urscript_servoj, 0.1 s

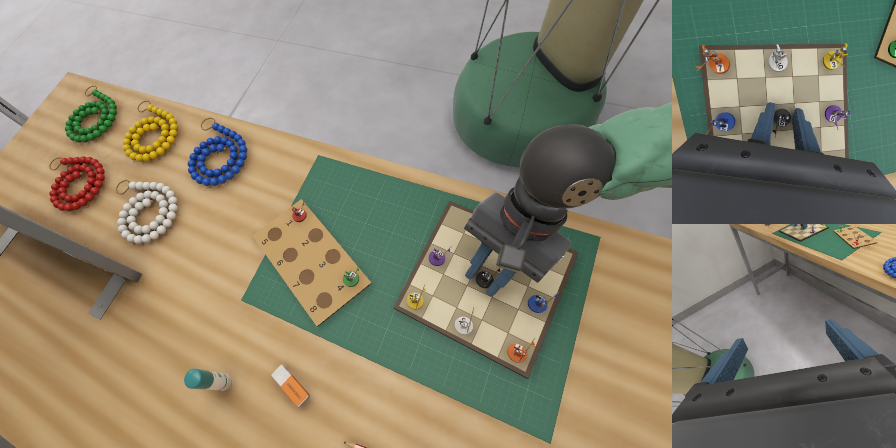R joints 42 27 -24 118 -83 89 -37, 654 -40 144, -12 85 -52, 98 19 9, 110. L joints -9 89 6 104 -109 67 42, 690 738 23, 40 18 -90, 41 -91 0, 24. Torso joints 521. Camera 847 858 607, 2 -45 -89, -92 34 -19
servoj([0.7291, 0.4739, -0.4169, 2.0540, -1.4511, 1.5459, -0.6412]) # right
rq_move(0) # right
servoj([-0.1561, 1.5611, 0.1039, 1.8193, -1.9011, 1.1661, 0.7353]) # left
rq_move(199) # left
set_torso([0.521])

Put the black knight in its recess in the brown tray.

servoj([-0.1521, 1.5522, 0.1082, 1.8188, -1.9062, 1.1759, 0.7309]) # left
rq_move(203) # left
